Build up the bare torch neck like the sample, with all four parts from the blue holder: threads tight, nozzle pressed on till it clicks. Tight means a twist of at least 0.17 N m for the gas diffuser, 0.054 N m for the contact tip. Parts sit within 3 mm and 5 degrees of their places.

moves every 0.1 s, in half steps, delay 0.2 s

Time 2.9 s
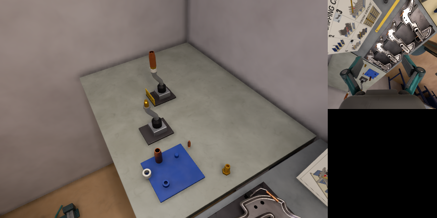C545 R608555246503600500465501406096e588507232

hold
B503500504
B510500515
B520500530
B530500544
B538498555
B544496564
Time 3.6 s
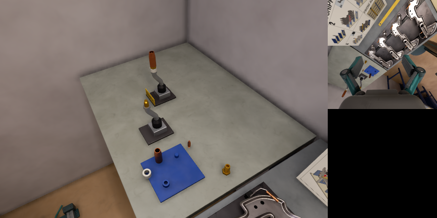C545 R596554261503600501471502404096e580507242

B548494570
B550491573
B549489572
B545487568
B538486560
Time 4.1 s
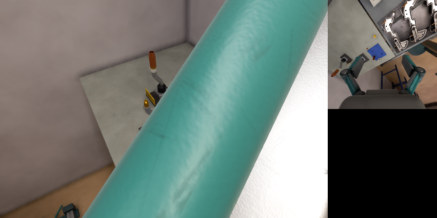C545 R540555320503600501495501400096e531507295

B531487551
B523490539
B515493524
B506497510
hold
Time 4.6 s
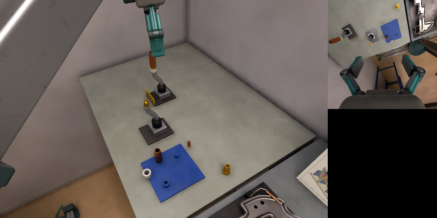C545 R491555356503600501515501401096e482507332

hold
hold
hold
hold
hold
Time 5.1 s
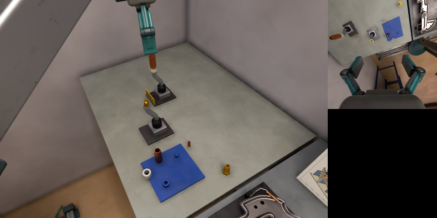C545 R489555357503600502516501401096e479507335

R489510479504494498496
R479524456507486495490
R468552435513476490500
R465578430515470488485
R468604433516466486500
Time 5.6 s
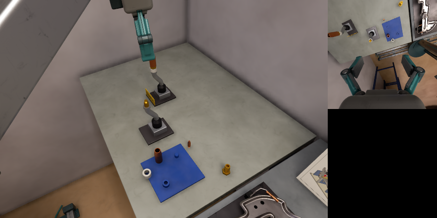C545 R487557353504600504521504402091e476509331

R473616441516466484493
R476620451516466482500
R479624456516466482493
R483628464516466480500
R486630469516466480492
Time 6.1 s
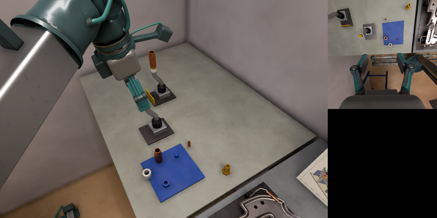C545 R480580340513597519545511411072e465530309

R487632473515468478500
R489632479513468478492
R490632481513468476500
R492632485513468474493
R495630489511470474500
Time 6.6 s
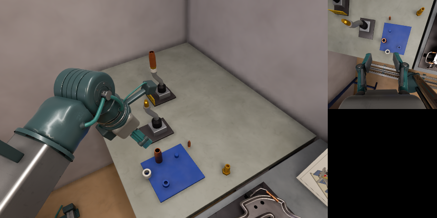C545 R478609334521592534568511427055e457558293

R495626493511472474495
R497612494509476479500
R498594496508480481500
R500568498505486489500
R500548500
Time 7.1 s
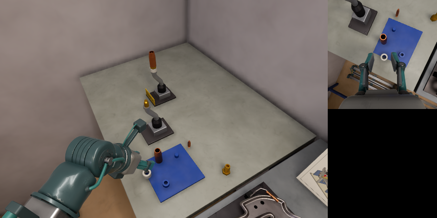C545 R477637332529584546583502444045e451586283

R500528500
R500514500500500500500
hold
hold
hold
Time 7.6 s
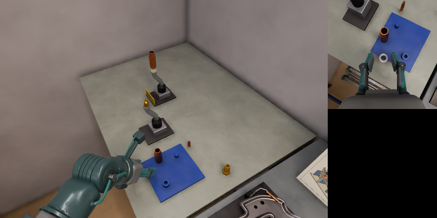C545 R477645332530582549585500448045e451596281

R502512498
R504524498500502498500
R504532498
R502530500
R500526500
R500520500
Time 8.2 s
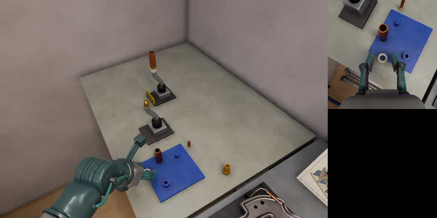C545 R477649331531582549585500447045e451599280

hold
hold
hold
R500500500500500500471
hold
hold
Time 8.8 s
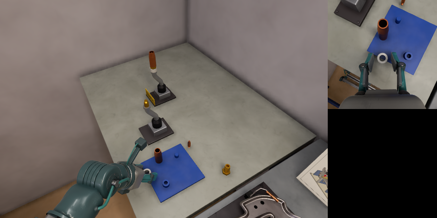C545 R477652331531582549585500447045e451603281

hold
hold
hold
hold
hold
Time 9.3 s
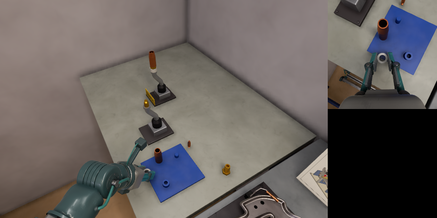C545 R477652331531582549585500447026e451603281

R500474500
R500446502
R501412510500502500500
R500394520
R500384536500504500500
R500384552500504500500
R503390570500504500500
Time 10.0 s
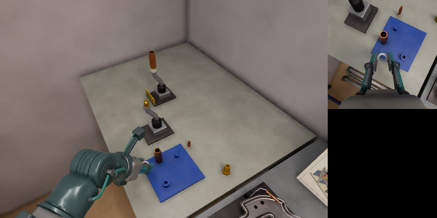C545 R477639333531582548584500446026e451592282

R502400584
R504410596500502500500
R502422602
R503434608
R503448608500502500500
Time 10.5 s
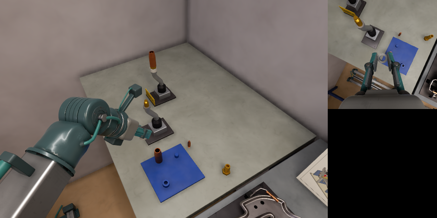C545 R477616348532582547583500444025e451572298

R502466600
R500484587
R501502560
R500512536
R500514516
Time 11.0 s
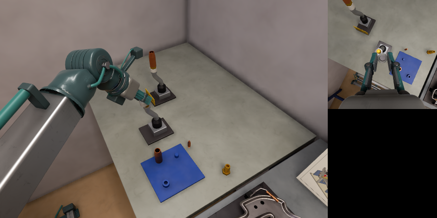C545 R478605370533582546582499443025e452562320

hold
hold
R500502500
hold
hold
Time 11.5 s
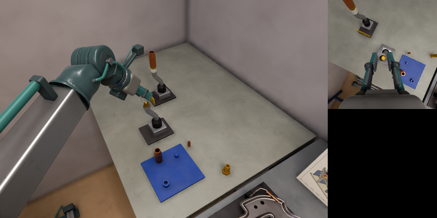C545 R478607375533582547583500444025e452564325

hold
R504512500
R506526499
R504538502
R502540502
R502534500
R500528500
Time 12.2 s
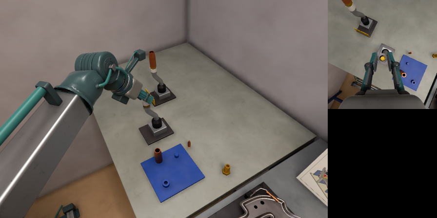C545 R479612375532582547583500444025e453567325

R500518500
hold
hold
hold
R500510500
R500504500498500500518
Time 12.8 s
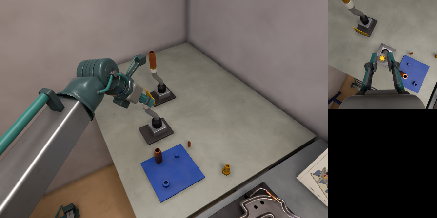C545 R479614375533581548582500443026e453571324

R500502500
hold
hold
hold
hold
hold
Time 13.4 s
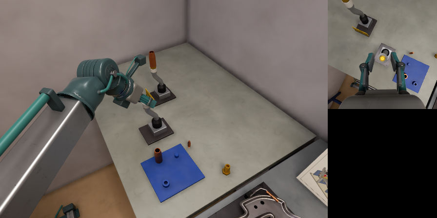C545 R479615375533582547582499443044e453571324

R502476498
R511456493498500502503
R541458473493504507500
R573478453485510510500
R597500438480512515495
